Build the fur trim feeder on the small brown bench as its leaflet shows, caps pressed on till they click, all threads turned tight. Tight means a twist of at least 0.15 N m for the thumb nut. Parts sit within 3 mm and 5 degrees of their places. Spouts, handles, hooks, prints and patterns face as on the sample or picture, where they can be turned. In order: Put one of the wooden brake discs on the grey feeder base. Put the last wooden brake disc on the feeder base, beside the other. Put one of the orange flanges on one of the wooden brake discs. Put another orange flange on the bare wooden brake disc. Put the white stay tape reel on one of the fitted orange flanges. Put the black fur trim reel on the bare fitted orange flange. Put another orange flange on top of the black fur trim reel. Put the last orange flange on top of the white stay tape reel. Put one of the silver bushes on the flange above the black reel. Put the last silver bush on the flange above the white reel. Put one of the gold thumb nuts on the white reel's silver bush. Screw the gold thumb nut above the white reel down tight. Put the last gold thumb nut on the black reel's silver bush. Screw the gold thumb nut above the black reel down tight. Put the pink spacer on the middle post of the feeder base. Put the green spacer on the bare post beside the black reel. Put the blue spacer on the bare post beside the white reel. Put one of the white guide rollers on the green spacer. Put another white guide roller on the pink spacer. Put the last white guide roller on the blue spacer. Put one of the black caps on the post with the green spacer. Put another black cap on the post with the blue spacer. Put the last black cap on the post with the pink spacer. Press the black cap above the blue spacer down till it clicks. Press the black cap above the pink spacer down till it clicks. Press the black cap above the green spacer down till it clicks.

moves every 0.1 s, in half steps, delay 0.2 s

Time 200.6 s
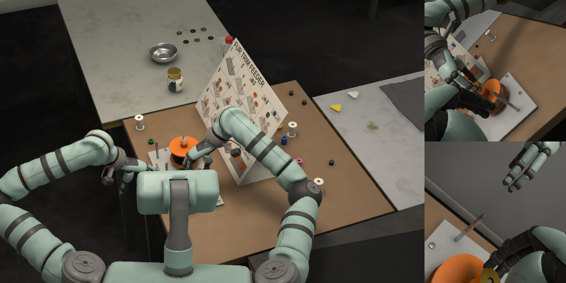C543 R490833579500600501401500488021t510522604i519555605m504556605e563816539 L450823554500600500409500459081t513511603i518411604m504411606e364797516

R502496499500538500500
R502496499500538500500
R503496501500538500500t509522492
R503496501500538500500
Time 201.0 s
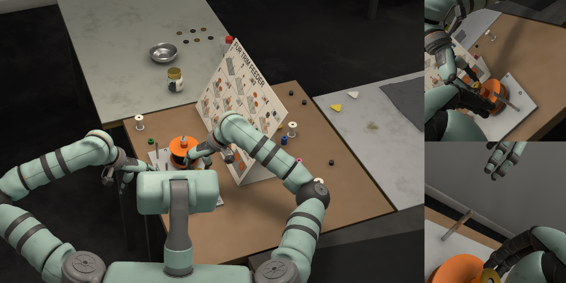C543 R490833579500600500402500519021t509522604i519555605m504557605e569815537 L450823554500600500409500459081t513511603i518411604m504411606e364797516

R503496501501530502500
hold
R505498504500506500500t503520493m500490496
hold
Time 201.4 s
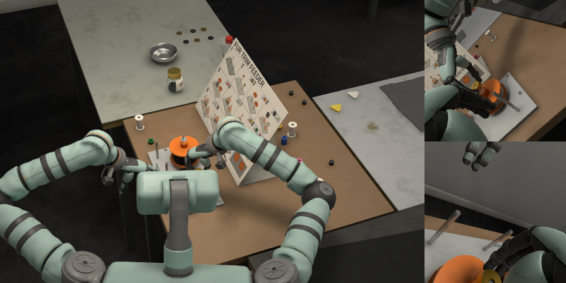C543 R490833579500600500408499540019t515523604i518553605m504557606e571814536 L450823554500600500409500459081t513511603i518411604m504411606e364797516

Rt497516495m500490496
Rt498508498i499494498m500495498
Rt499500500i500501500m500501500
Rt499499500i500501500
R506496503t499498500i500502500m500502500
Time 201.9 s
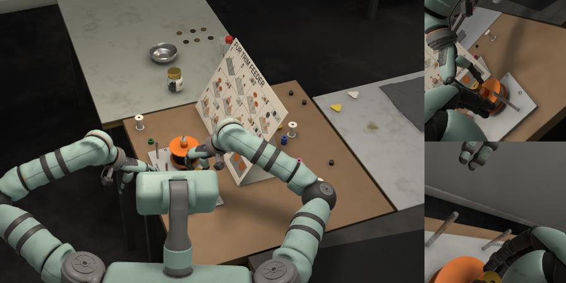C543 R489833579499600500409499542016t520526603i518553605m504556605e571814536 L449823554500600500409500459081t513511603i518411604m504411606e364797516

Rt498498500i500501500m500502500
Rt498498500i500501500m500503500
Rt495491500i500508500m500508500
Rt493486501i499512500m500508500
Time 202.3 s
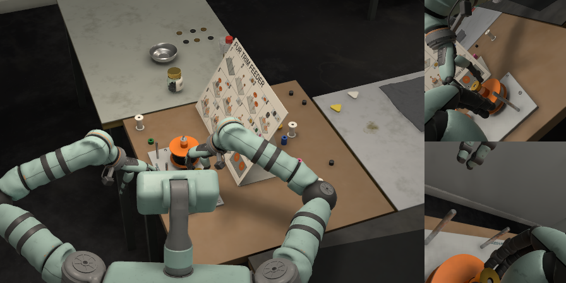C543 R490833579499600500409499542022t521523604i519557605m504559605e571814536 L450823555500600500409500459081t513511603i518411604m504411606e364797516

Rt493488501
Rt496494501i499505500
Rt498499500i500501500
Ri500499500
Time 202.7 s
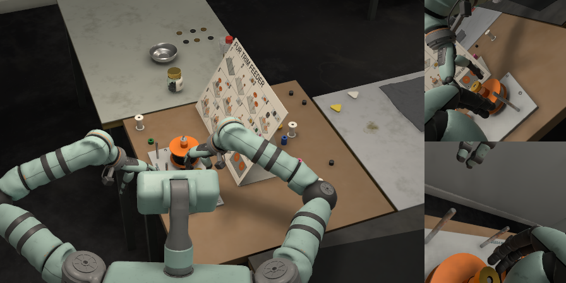C543 R490833580500600500409499542045t514510605i518568605m504567605e571814536 L450823554500600500409500459081t513511603i518411604m504411606e364797516

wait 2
Rt500503500i500497500m500497500
Rt500509500i500492500m500491500
Rt500512500i500488500m500488500
Rt500511500i500488500m500488500
Rt500510500i500495500m500494500
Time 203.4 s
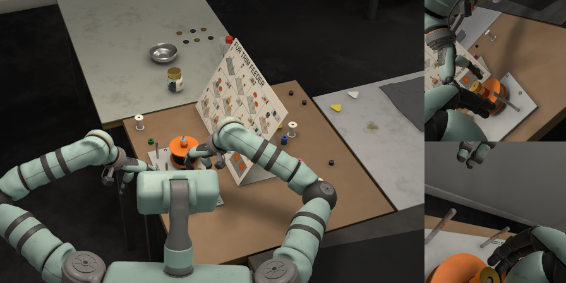C543 R490833579500600500409499542034t513515605i518563605m504562605e571814536 L450823554500600500409500459081t513511603i518411604m504411606e364797516

Rt500499499m500498499
Rt501511497i500492498m500495498
Rt502522492i499484495m500491496
Rt503529488i499480492m500488495
hold
R502496499500502500500t503529488i499479492m501488495
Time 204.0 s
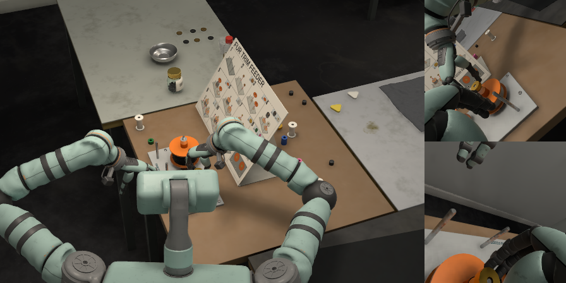C543 R490833579500600500409499542021t513523604i518556605m503556605e571814536 L450823554500600500409500459081t513511603i518411604m504411606e364797516

R502496499500516500500
R502496499500530500500t502529488m501488496
R502496499500536500500
R502496499500536500500
R502498499500522500500
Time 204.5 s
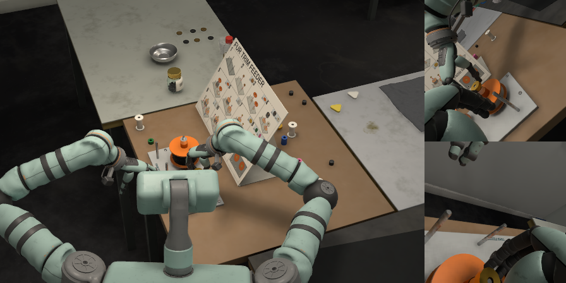C543 R490833579500600500415500552020t512523604i518555605m503556605e572812536 L450823554500600500409500459081t513511603i518411604m504411606e364797516

Rt508529488i498481492
hold
hold
R503496501502518499500
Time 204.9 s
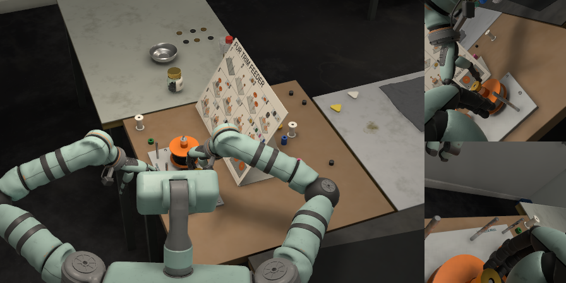C543 R490833579499600500424500565020t508523604i518554605m503556606e572810535 L450823554500600500409500459081t513511603i518411604m504411606e364797516

R504496503502532499500t510529488
R505496502500522500500
hold
R505496502500504500500t513530488i499482493
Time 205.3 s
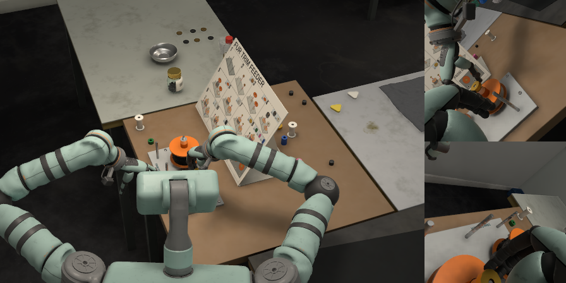C543 R489833579500600501433499575020t507522604i518554605m503556606e572808535 L450823554500600500409500459081t513511603i518411604m504411606e364797516

hold
hold
Rt510523492i499486495m500491496
Rt503508499i499495499m500497499
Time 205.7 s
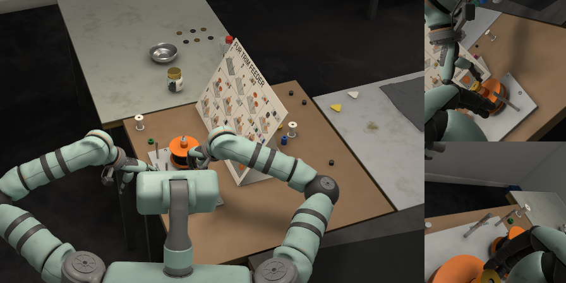C543 R489833579499600500435500576020t508522604i518554605m503556606e572808535 L450823554500600500409500459081t513511603i518411604m504411606e364797516

Rt499500500i500501500m500501500
Rt500499500i499501500m500501500
Rt500499500i499502500m500502500
Rt500498500i499501500m500503500
Rt501495500i500505500m500505500
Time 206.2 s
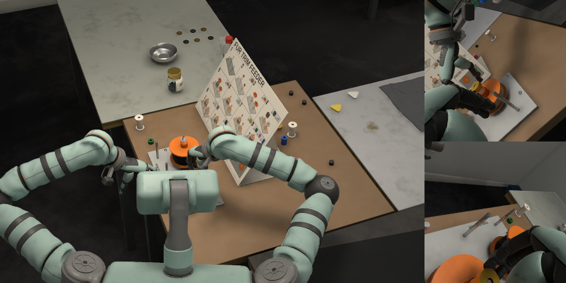C543 R490833580500600500435500576024t507520604i519556606m503557606e572808535 L450823554500600500409500459081t513511603i518411604m504411606e364797516

Rt503490500i500511500m500510500
Rt504492500i500511499
R501498497i500506499
Rt502498500i500501500
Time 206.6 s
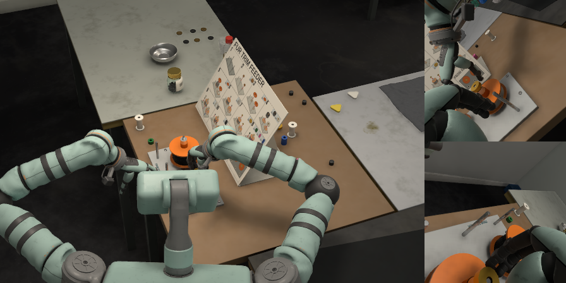C543 R490833580500600500435500576034t509515604i518562606m503563606e572808535 L450823554500600500409500459081t513511603i518411604m504411606e364797516

hold
Rt501500500
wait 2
R501478497t500497500i500503500m501503499
R503460496
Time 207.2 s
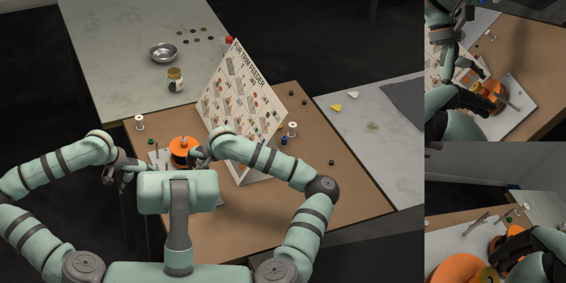C543 R490834580500600500435500576045t512511604i518568605m503568606e572808535 L450823554500600500409500459081t513511603i518411604m504411606e364797516

R508448498500502500500
R518444500498504501500
R542444503498508501500
R565446504499512503500
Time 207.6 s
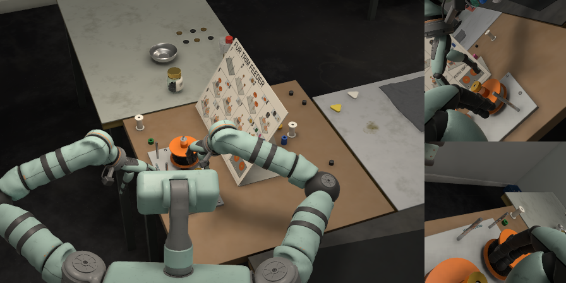C543 R491825580500600500436500577050t512508604i518570605m504571605e572802535 L450823554500600500409500459081t513511603i518411604m504411606e364797516

R578446507497516504500
R581448505497518504500
R581450505497516504500
R577450505497514504500
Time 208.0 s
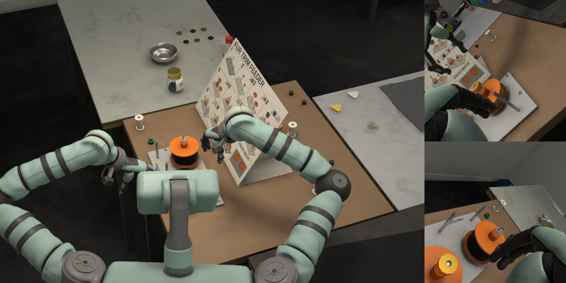C543 R503815581498600499443500582050t512508604i518570605m504571605e579798530 L450823554500600500409500459081t513511603i518411604m504411606e364797516

R565456504499512503500
R554464504500508500500
R540472504500506500500
R526480502
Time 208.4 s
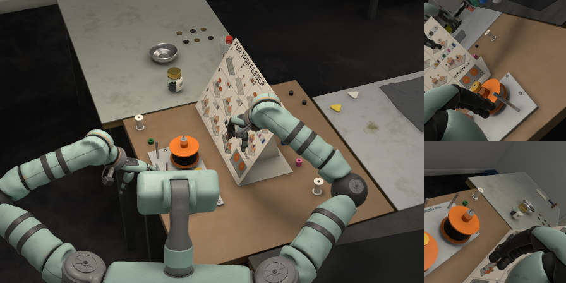C543 R519805583494600498452499588050t512508604i518570605m504571605e587794523 L450823554500600500409500459081t513511603i518411604m504411606e364797516

hold
R504494498
hold
hold
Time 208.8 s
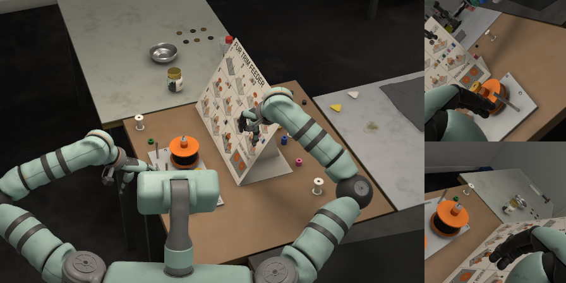C543 R526801584494600498454499589050t512508604i518570605m504571605e588792521 L450823554500600500409500459081t513511603i518411604m504411606e364797516

hold
hold
R498498496
R496498497
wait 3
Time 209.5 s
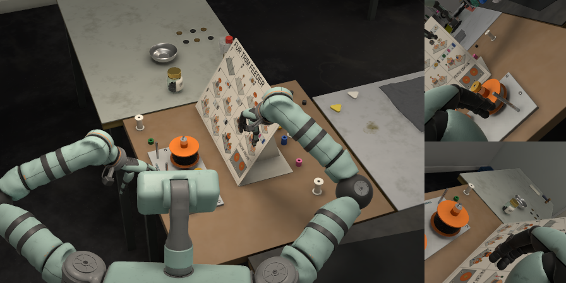C543 R525801583494600498454499589050t512508604i518570605m504571605e588792521 L450823554500600500409500459081t513511603i518411604m504411606e364797516

B501499505
B504497517
B509493534
B513490548
